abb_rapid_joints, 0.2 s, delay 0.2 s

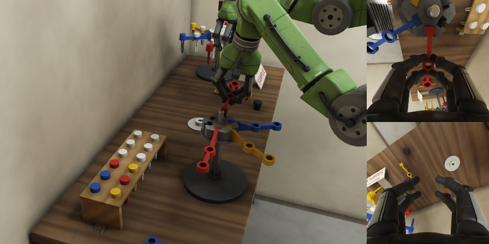R joints 17 -19 74 59 117 151 37, 463 -315 234, 0 0 -100, 45 89 0, 29, tips 18 -23 146, 18 22 146, -18 23 146, -18 -23 146. L joints -33 -17 42 98 130 140 -19, 399 -28 213, 16 -18 -97, 99 3 16, 2, tips 18 10 146, 18 -8 146, -18 -8 146, -18 10 146. Torso joints 814. Base. Camera 273 814 647, 24 -82 -52, -95 -30 3
T_ROB_R: MoveAbsJ [17.1,-18.6,73.8,59.0,117.2,151.3,36.6], vmax, fine, tool0;
T_ROB_R: g_MoveTo 29.3;
T_ROB_R: Set_thumb [18.3,-22.8,146.4];
T_ROB_R: Set_index [18.4,22.5,146.2];
T_ROB_R: Set_middle [-18.4,22.7,146.4];
T_ROB_R: Set_ring [-18.4,-22.7,146.5];
T_ROB_L: MoveAbsJ [-32.8,-17.2,42.1,97.9,129.7,140.5,-18.8], vmax, fine, tool0;
T_ROB_L: g_MoveTo 1.9;
T_ROB_L: Set_thumb [18.4,10.0,146.4];
T_ROB_L: Set_index [18.4,-8.0,146.4];
T_ROB_L: Set_middle [-18.4,-8.3,146.3];
T_ROB_L: Set_ring [-18.4,9.6,146.4];
Set_torso [813.6];
Set_base [0.0,0.0,0.0];

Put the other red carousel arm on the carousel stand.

T_ROB_R: g_MoveTo 29.4;
T_ROB_R: Set_thumb [18.3,-23.0,146.1];
T_ROB_R: Set_index [18.4,22.7,146.1];
T_ROB_R: Set_middle [-18.4,22.1,146.6];
T_ROB_R: Set_ring [-18.4,-23.3,145.9];
T_ROB_L: MoveAbsJ [-33.0,-17.0,41.9,96.7,129.1,140.7,-19.1], vmax, fine, tool0;
T_ROB_L: g_MoveTo 0.0;
T_ROB_L: Set_thumb [18.4,-5.4,138.8];
T_ROB_L: Set_index [18.4,14.7,133.8];
T_ROB_L: Set_middle [-18.4,13.9,133.8];
T_ROB_L: Set_ring [-18.4,-13.0,134.7];
Set_base [0.1,-0.1,0.0];
